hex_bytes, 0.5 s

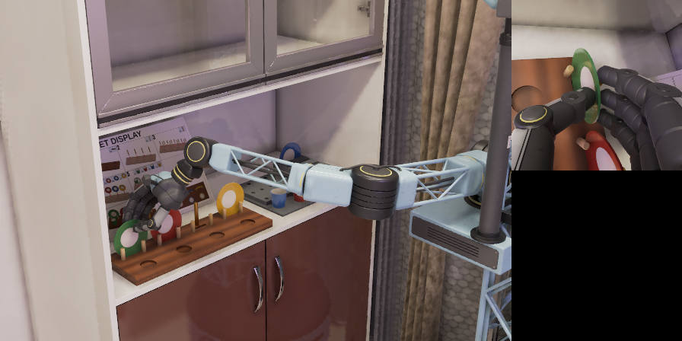R -337 856 1743, -69 73 -2, -42 -38 83, 2, tips 0 -13 176, 30 9 178, 0 12 179, -30 10 178. Camera 970, 0 37 93, 100 1 0

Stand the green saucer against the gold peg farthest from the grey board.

8027FF804800800800DB680076C8058008938068008827FA800884805
